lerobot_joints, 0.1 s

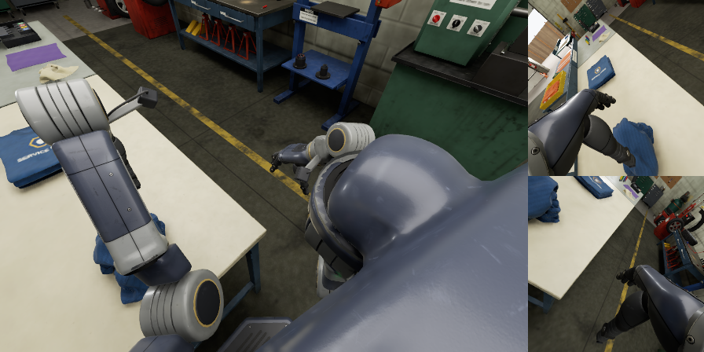R joints 96 14 -39 128 41 -109 -31, 307 -389 194, 0 1 -100, 100 0 0, 96, tips 15 -12 123, 21 106 124, 4 106 125, -13 107 122, -28 104 102. L joints -58 63 29 81 -47 -99 11, 526 -78 324, 0 1 -100, -100 0 0, 96, tips 15 12 123, 21 -106 124, 4 -106 125, -13 -107 122, -28 -104 102. Torso joints 641. Base. Head -46 51. Camera 89 -64 695, 43 -44 -78, -72 -70 0
{"right_j1.pos": 95.6, "right_j2.pos": 14.1, "right_j3.pos": -39.1, "right_j4.pos": 128.4, "right_j5.pos": 41.3, "right_j6.pos": -109.2, "right_j7.pos": -31.0, "right_grip.pos": 100, "right_thumb_x.pos": 15.0, "right_thumb_y.pos": -12.0, "right_thumb_z.pos": 123.1, "right_index_x.pos": 21.1, "right_index_y.pos": 105.6, "right_index_z.pos": 124.2, "right_middle_x.pos": 4.0, "right_middle_y.pos": 106.3, "right_middle_z.pos": 125.3, "right_ring_x.pos": -12.5, "right_ring_y.pos": 106.7, "right_ring_z.pos": 121.6, "right_little_x.pos": -28.1, "right_little_y.pos": 104.3, "right_little_z.pos": 102.2, "left_j1.pos": -57.7, "left_j2.pos": 63.4, "left_j3.pos": 29.1, "left_j4.pos": 81.4, "left_j5.pos": -46.9, "left_j6.pos": -98.7, "left_j7.pos": 10.7, "left_grip.pos": 100, "left_thumb_x.pos": 15.1, "left_thumb_y.pos": 12.0, "left_thumb_z.pos": 123.1, "left_index_x.pos": 21.1, "left_index_y.pos": -105.7, "left_index_z.pos": 124.2, "left_middle_x.pos": 4.0, "left_middle_y.pos": -106.2, "left_middle_z.pos": 125.3, "left_ring_x.pos": -12.5, "left_ring_y.pos": -106.9, "left_ring_z.pos": 121.5, "left_little_x.pos": -28.1, "left_little_y.pos": -104.4, "left_little_z.pos": 102.2, "t1.pos": 640.8, "forward.pos": 0.0, "left.pos": 0.0, "turn_left.pos": 0.0, "pan.pos": -45.9, "tilt.pos": 51.2}

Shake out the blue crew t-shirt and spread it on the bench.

{"right_j1.pos": 95.5, "right_j2.pos": 14.2, "right_j3.pos": -39.1, "right_j4.pos": 128.0, "right_j5.pos": 41.2, "right_j6.pos": -109.0, "right_j7.pos": -31.0, "right_grip.pos": 100, "right_thumb_x.pos": 14.9, "right_thumb_y.pos": -12.0, "right_thumb_z.pos": 123.1, "right_index_x.pos": 21.1, "right_index_y.pos": 105.6, "right_index_z.pos": 124.3, "right_middle_x.pos": 3.9, "right_middle_y.pos": 106.3, "right_middle_z.pos": 125.3, "right_ring_x.pos": -12.6, "right_ring_y.pos": 106.7, "right_ring_z.pos": 121.6, "right_little_x.pos": -28.2, "right_little_y.pos": 104.3, "right_little_z.pos": 102.2, "left_j1.pos": -57.7, "left_j2.pos": 63.5, "left_j3.pos": 29.1, "left_j4.pos": 80.9, "left_j5.pos": -46.9, "left_j6.pos": -98.4, "left_j7.pos": 11.1, "left_grip.pos": 100, "left_thumb_x.pos": 15.1, "left_thumb_y.pos": 12.0, "left_thumb_z.pos": 123.1, "left_index_x.pos": 21.1, "left_index_y.pos": -105.7, "left_index_z.pos": 124.2, "left_middle_x.pos": 4.0, "left_middle_y.pos": -106.2, "left_middle_z.pos": 125.3, "left_ring_x.pos": -12.5, "left_ring_y.pos": -106.9, "left_ring_z.pos": 121.5, "left_little_x.pos": -28.1, "left_little_y.pos": -104.4, "left_little_z.pos": 102.2, "t1.pos": 640.8, "forward.pos": -0.4, "left.pos": 0.8, "turn_left.pos": 0.1, "pan.pos": -45.9, "tilt.pos": 51.3}
